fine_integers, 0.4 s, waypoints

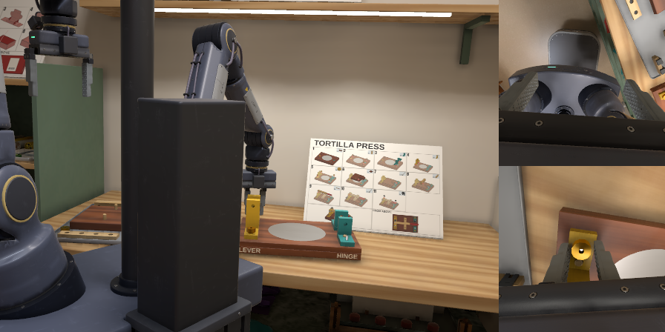R 170 -571 68, 0 1 -100, -64 -77 -1, 30. L 304 -53 403, 0 0 -100, 0 -100 0, 110. Base. Camera -648 466 436, 62 -76 -17, -77 -64 4
17008,-57102,6847,-29438,10581,19,3023,30448,-5342,40335,-31397,1,40,11000,0,0,0

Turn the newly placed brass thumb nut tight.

17017,-57034,6854,-31218,-2485,-157,3023,30455,-5343,40341,-31399,1,16,11000,3,2,0
